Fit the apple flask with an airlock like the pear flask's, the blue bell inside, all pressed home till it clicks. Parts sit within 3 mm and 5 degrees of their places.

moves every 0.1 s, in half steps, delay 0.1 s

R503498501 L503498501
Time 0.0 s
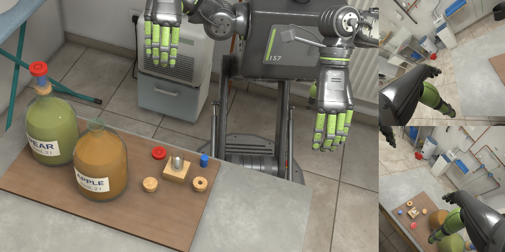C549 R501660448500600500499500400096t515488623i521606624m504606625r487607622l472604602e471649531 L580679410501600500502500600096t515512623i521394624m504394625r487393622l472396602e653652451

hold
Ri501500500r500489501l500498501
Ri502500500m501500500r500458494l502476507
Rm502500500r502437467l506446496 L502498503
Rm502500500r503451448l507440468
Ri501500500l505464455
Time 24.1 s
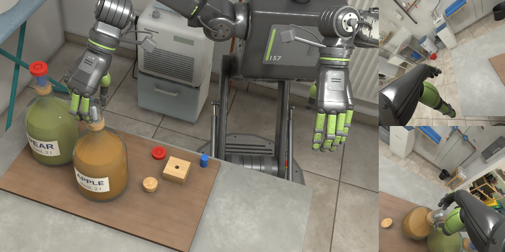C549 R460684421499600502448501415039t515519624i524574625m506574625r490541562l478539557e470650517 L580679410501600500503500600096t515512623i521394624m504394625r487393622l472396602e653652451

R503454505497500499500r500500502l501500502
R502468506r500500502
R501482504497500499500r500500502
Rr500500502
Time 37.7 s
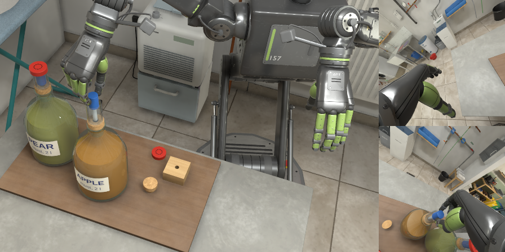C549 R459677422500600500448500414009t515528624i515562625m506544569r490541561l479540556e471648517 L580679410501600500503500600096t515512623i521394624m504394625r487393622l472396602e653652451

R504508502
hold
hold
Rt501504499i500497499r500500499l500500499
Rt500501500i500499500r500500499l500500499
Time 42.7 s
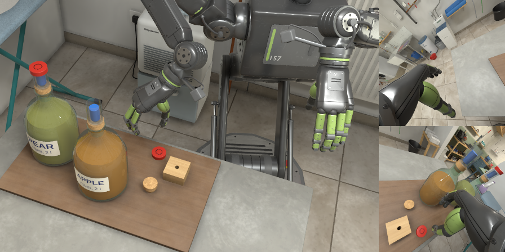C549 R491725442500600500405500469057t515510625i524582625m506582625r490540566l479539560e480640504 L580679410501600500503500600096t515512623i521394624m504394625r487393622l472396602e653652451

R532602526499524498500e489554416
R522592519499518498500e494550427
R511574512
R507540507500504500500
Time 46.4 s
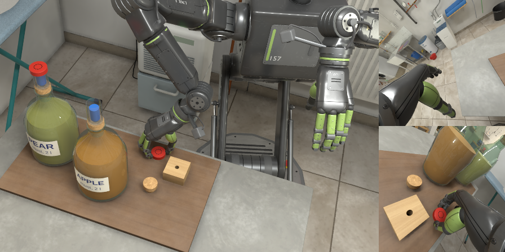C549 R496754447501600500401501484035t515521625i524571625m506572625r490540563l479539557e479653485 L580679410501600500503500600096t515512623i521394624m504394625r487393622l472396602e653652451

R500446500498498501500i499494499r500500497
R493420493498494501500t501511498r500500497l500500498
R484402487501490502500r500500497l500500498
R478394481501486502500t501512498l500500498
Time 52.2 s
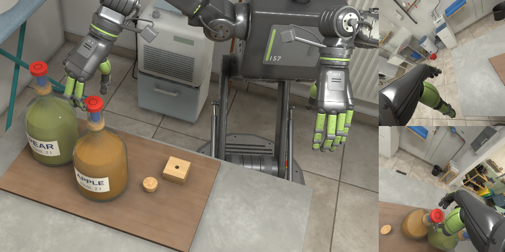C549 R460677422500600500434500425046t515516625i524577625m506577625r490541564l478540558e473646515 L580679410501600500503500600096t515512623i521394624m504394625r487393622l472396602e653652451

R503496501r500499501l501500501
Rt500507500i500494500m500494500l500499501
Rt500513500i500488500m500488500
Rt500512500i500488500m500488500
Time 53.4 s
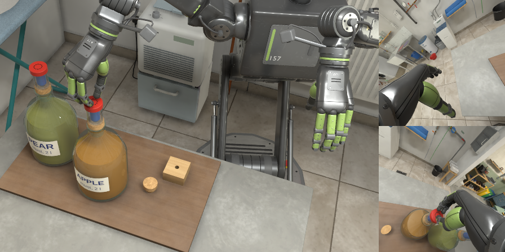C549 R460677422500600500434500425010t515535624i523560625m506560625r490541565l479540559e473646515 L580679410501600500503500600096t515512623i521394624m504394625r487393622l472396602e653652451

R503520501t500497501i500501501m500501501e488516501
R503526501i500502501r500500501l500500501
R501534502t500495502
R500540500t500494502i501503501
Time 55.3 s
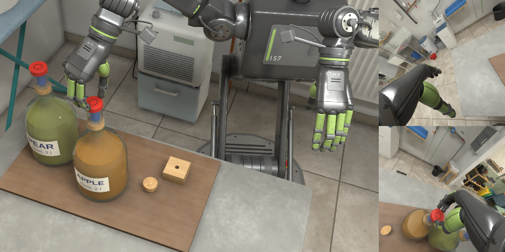C549 R459678421500600500434500425039t515513626i524569626m507567626r490540566l478539559e472647515 L580679409501600500502500600096t515512623i521394624m504394625r487393622l472396602e653652451

R504488502t500514499m500502501
Rt500514498m500497499
Rm500496499
hold
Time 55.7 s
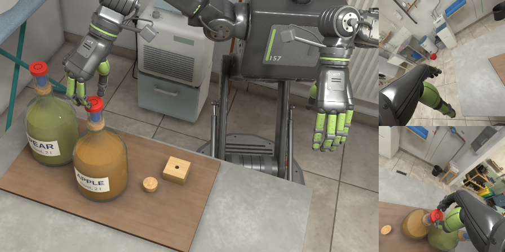C549 R460677421500600500434500425022t515528624i524565626m507566626r490540566l478539559e472646515 L580679410501600500503500600096t515512623i521394624m504394625r487393622l472396602e653652451

Rt500494500i500507500m500506500
Rt500485501i500516500m500515500
Rt500486500
hold
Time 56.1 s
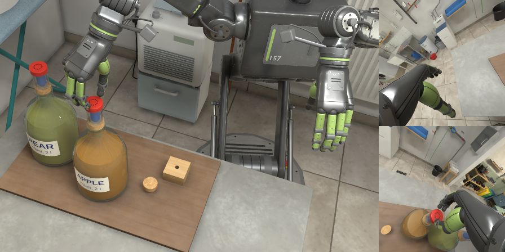C549 R460677422500600500434500425046t515516625i524578626m507578626r490540566l478539559e472646515 L580679410501600500503500600096t515512623i521394624m504394625r487393622l472396602e653652451

hold
hold
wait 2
R502500503
R502510503
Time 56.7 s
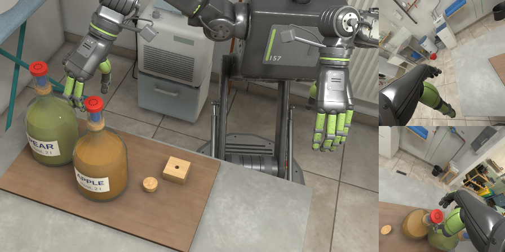C549 R460677422500600500434500425052t515513624i524580626m507580626r490540566l478539559e472646515 L580679410501600500503500600096t515512623i521394624m504394625r487393622l472396602e653652451

R502520503500502500500
R499522503
R501516502
R502506503
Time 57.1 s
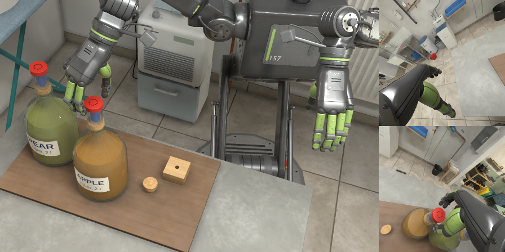C549 R459681422500600500434500425052t515513624i524580626m507580626r490540566l478539559e471648516 L580679410501600500503500600096t515512623i521394624m504394625r487393622l472396602e653652451

R504500502
hold
hold
Rt500506500i500495499m500494499
hold
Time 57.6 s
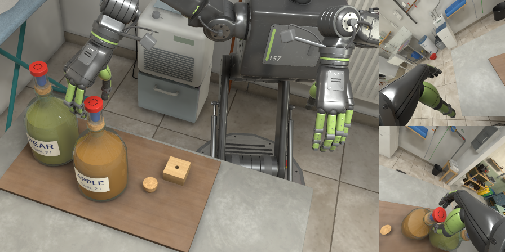C549 R460682422500600500434500425049t515515624i524579625m507578626r490540566l478539559e471648516 L580679410501600500503500600096t515512623i521394624m504394625r487393622l472396602e653652451

Rt500505500i500495500m500495500
Rt500504500i500496500m500495500
Rt500504500i500496500m500495500
Rt500499500i500496500m500495500
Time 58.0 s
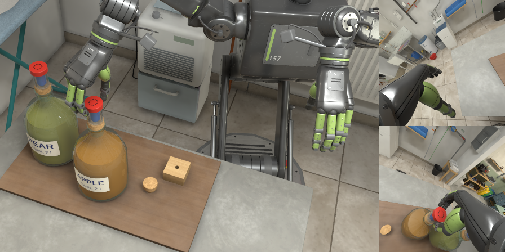C549 R460682422500600500434500425037t515519624i524573625m507571625r490540566l478539559e471648516 L580679410501600500503500600096t515512623i521394624m504394625r487393622l472396602e653652451

Ri500496500m499500500
Ri500496500m500501500
R502498503t500504500i500499500m500498500
Rt501510499i500498500m500495499r500500498l501500499
Rt501511498i499497499m500494498r500500497l501500497
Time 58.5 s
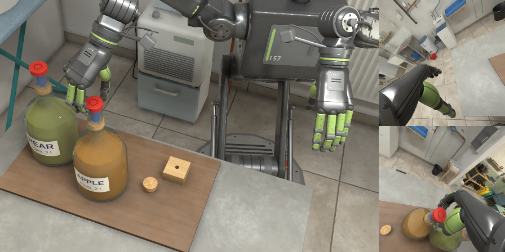C549 R459682422500600500434500425036t515519624i524571625m506570626r490540565l479539559e471648516 L580679410501600500503500600096t515512623i521394624m504394625r487393622l472396602e653652451

Rt500510498i499495499r500500497
Rt500510498i499494498m500493498r500500497l501500497
R502494503i500494499r500500497
R502492503r500500497l500500498
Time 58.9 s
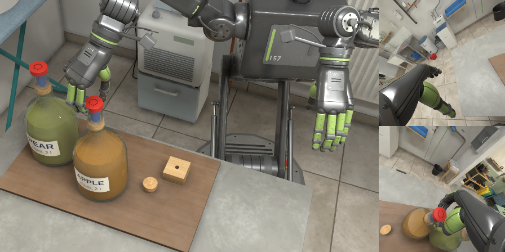C549 R459682422500600500434500425035t515520624i524570625m506569625r490540561l479539555e471648516 L580679410501600500503500600096t515512623i521394624m504394625r487393622l472396602e653652451

hold
Rt500512498i499494499r500500497l500500498
R504492502t501514498i499493499m500493498l500501498
Rt501515497m499492497r500501498l500501498
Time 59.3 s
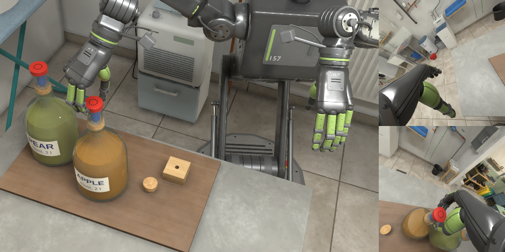C549 R459681422500600500434500425034t515520624i524570625m507569625r491540558l479540553e471648516 L580679410501600500503500600096t515512623i521394624m504394625r487393622l472396602e653652451

Rt501511498i499494499m500494498
Rt500504499i500498499m500498499r500500501l500500501
Rt500499500i500501500m500501500
Rt500497500i500503500m500503500l500499501
Rt500495500i500505500m500505500
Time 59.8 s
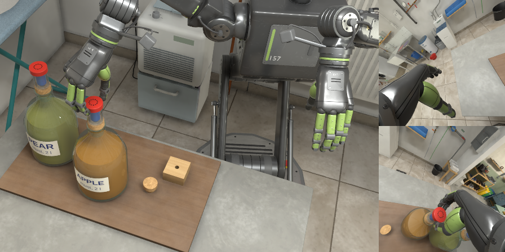C549 R459681422500600500434500425040t515518624i524573626m506572626r491540559l478540553e471648516 L580679410501600500503500600096t515512623i521394624m504394625r487393622l472396602e653652451

Rt500487500i500513500m500515500r500500502l501499502
Rt500492500i500511500m500512500r500500504l501499503
Rr500499504l500500505
hold
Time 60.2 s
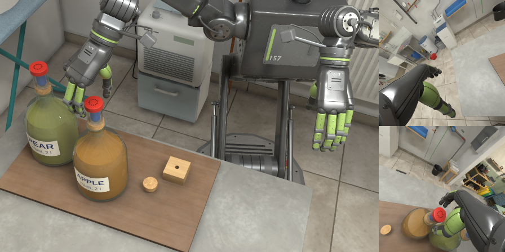C549 R459681422500600500434500425060t515509624i524584626m506585626r491540562l479539557e471648516 L580679410501600500503500600096t515512623i521394624m504394625r487393622l472396602e653652451

Rr499500502
R502496503l500500501
R502486503r500500502
R502472503r500500502
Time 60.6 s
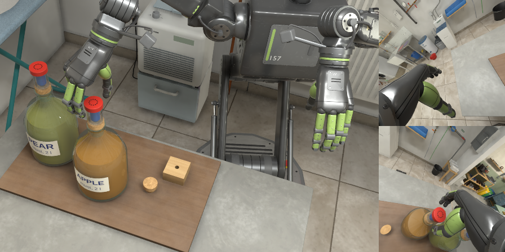C549 R459679422500600500434500425061t515509624i524584625m506585626r490540565l478539559e471648516 L580679410501600500503500600096t515512623i521394624m504394625r487393622l472396602e653652451

R503450512
R503434527
R502432554
R502442578
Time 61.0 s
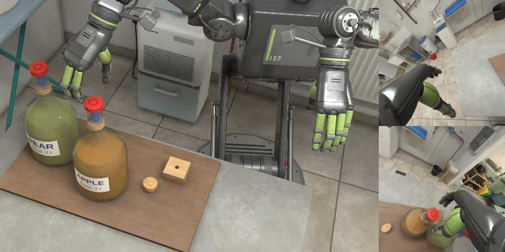C549 R459667429500600500434500425061t515509624i524584625m506585626r490540566l478539559e473644519 L580679409501600500503500600096t515512623i521394624m504394625r487393622l472396602e653652451

R502460595
R502474600e479538562
R503486590
R502494571
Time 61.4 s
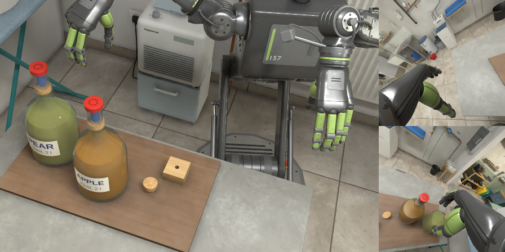C549 R459662449500600499434499425061t515509624i524584625m506585626r490540566l478539559e470651532 L580679410501600500503500600096t515512623i521394624m504394625r487393622l472396602e653652451

R502498539
R503498512
hold
hold
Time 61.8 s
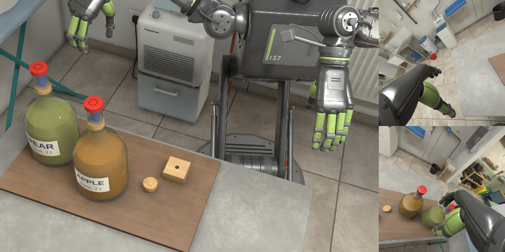C549 R459662452500600500434500425061t515509624i524584625m506585626r490540566l478539559e469654535 L580679410501600500503500600096t515512623i521394624m504394625r487393622l472396602e653652451

hold
hold
hold
hold
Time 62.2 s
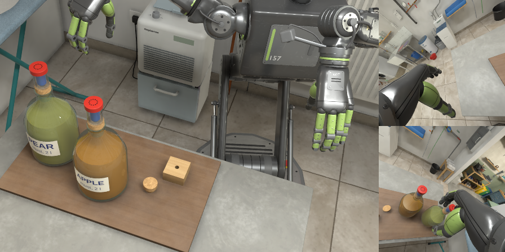C549 R459662452500600500434500425061t515509624i524584625m506585626r490540566l478539559e469654535 L580679410501600500503500600096t515512623i521394624m504394625r487393622l472396602e653652451

hold
hold
hold
hold
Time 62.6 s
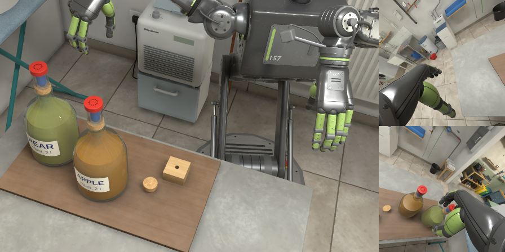C549 R459662452500600500434500425061t515509624i524584625m506585626r490540566l478539559e469654535 L580679410501600500503500600096t515512623i521394624m504394625r487393622l472396602e653652451

done
